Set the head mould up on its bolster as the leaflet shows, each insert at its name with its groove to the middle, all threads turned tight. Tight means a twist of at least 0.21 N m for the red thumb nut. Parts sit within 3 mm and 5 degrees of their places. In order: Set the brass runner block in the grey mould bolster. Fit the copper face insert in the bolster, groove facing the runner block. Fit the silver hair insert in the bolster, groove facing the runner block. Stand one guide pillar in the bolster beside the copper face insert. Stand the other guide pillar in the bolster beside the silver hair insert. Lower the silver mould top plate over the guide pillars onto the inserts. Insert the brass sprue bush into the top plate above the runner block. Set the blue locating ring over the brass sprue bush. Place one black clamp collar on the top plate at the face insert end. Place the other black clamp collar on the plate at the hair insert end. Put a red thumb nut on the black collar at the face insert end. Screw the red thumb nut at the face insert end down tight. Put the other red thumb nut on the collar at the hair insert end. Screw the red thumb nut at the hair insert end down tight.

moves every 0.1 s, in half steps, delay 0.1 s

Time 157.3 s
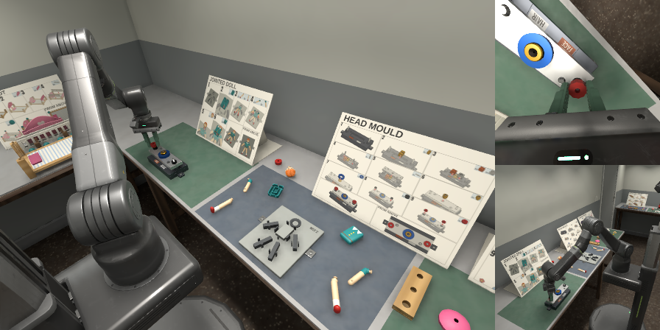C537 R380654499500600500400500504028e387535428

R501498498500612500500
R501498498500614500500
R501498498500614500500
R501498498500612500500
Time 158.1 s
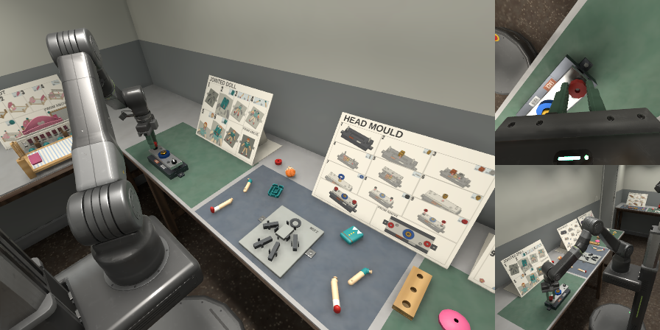C537 R380654499500600500509500600028e387535428

R501498498500614500500
R501498498500614500500
R501498498500612500500
R501498498500612500500
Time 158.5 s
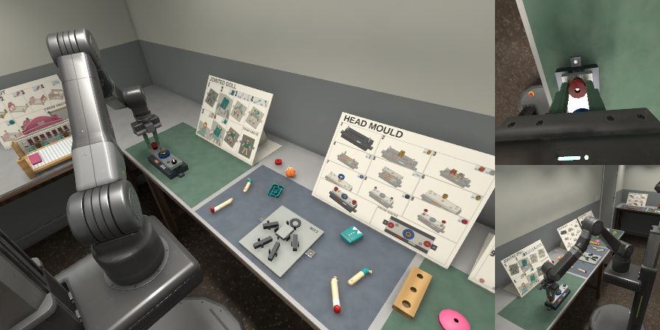C537 R380654499500600500582500557028e387535429

R501498498500614500500
R501498498500614500500
R501498498500614500500
R501498498500614500500
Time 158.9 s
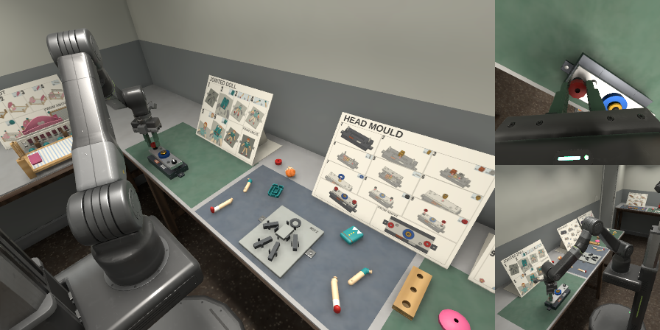C537 R380654499500600500597500475028e387535429

R501498498500612500500
R501498498500612500500
R501498498500614500500
R501498498500614500500
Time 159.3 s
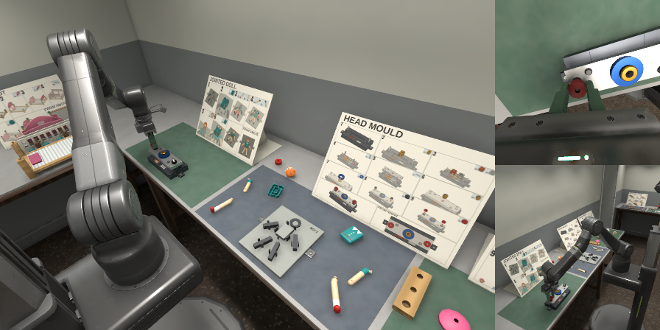C537 R380654499500600500543500410028e387535429

R501498498500614500500
R501498498500614500500
R501498498500612500500
R501498498500604500510
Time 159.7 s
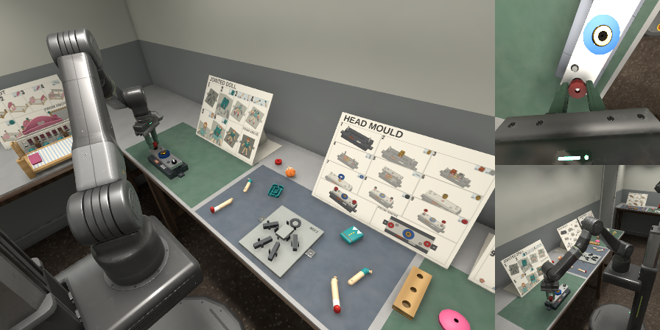C537 R380655499500600500458500409028e387535429

R501498498500566500500
hold
hold
R501498498500500500500
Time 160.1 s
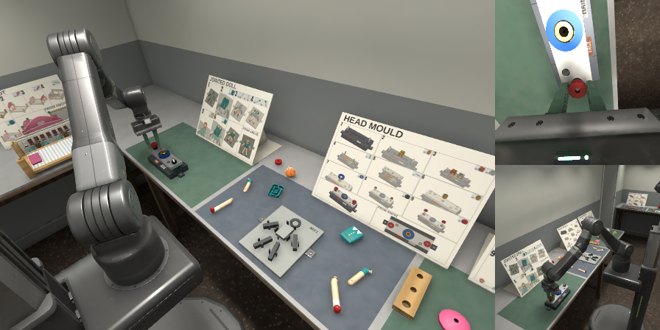C537 R380655499500600500420500441038e387535429

hold
R499500497500492500500
R499500497500454500500
R501498498500412500500
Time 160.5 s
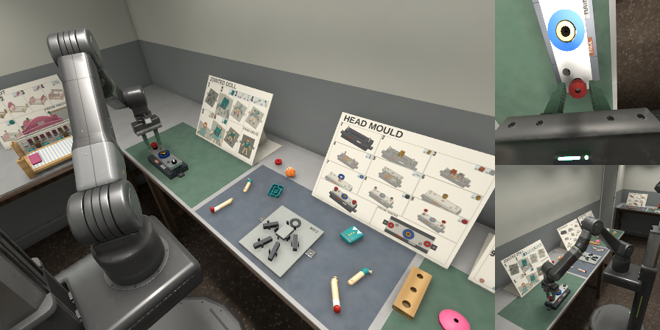C537 R380655499500600500424500435038e387535429

R501498498500394500500
R501498498500392500500
R501498498500392500500
R501498498500390500500
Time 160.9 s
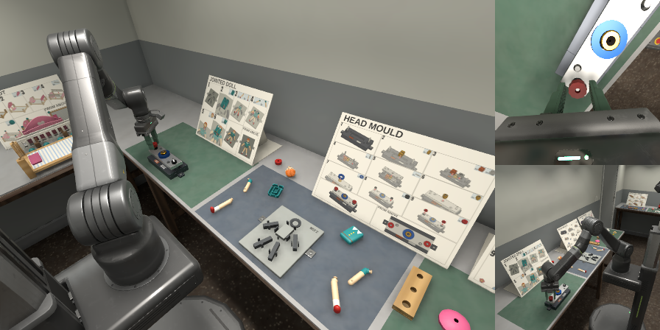C537 R380655499500600500493500400038e387535429

R499498497500390500500
R499498497500392500500
R501498498499392502500
R501498498499390502500
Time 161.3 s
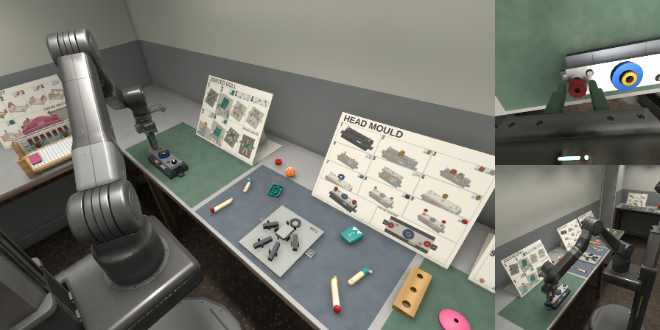C537 R380655499500600500570500428038e387535429

R501498498500390500500
R501498498502392501500
R501498498502392501500
R501498498500390500500
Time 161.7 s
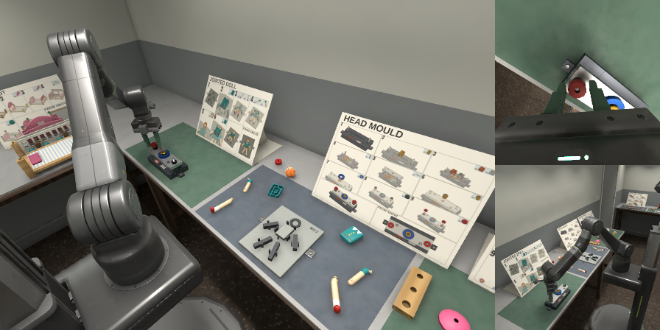C537 R380654499500600500600500504038e387535429

R499498497500390500500
R499500497500392500500
R501500498500392500500
R501498498500390500500
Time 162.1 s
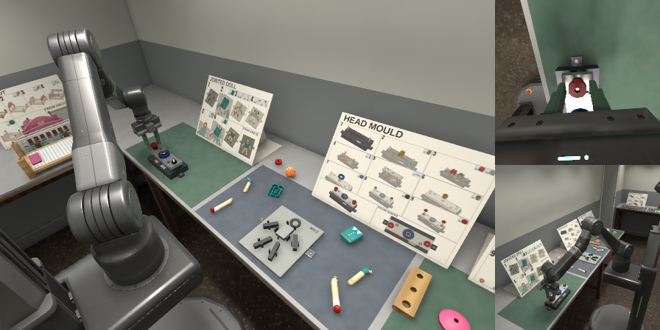C537 R380655499500600499564501577038e387535429

R501498498502390501500
R501498498502392501500
R501498498500392500500
R501498498501392498500
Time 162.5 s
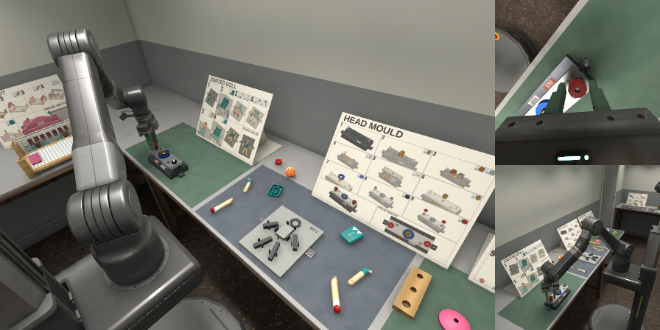C537 R380655499500600500485500599038e387535429

R499498497500390500500
R499498497500398500462
R501498498502438501500
hold
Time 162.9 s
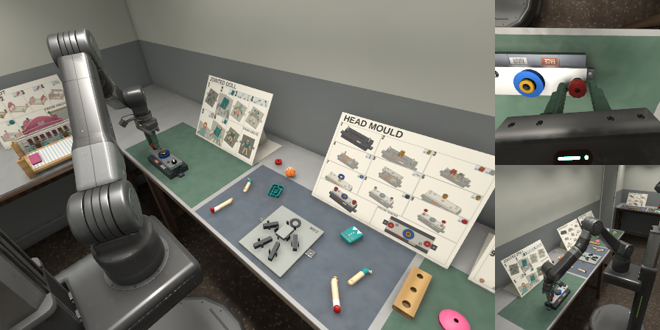C537 R380655499500600500421500561038e387535429

R501498498500498500500
hold
hold
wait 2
R501498498500546500500
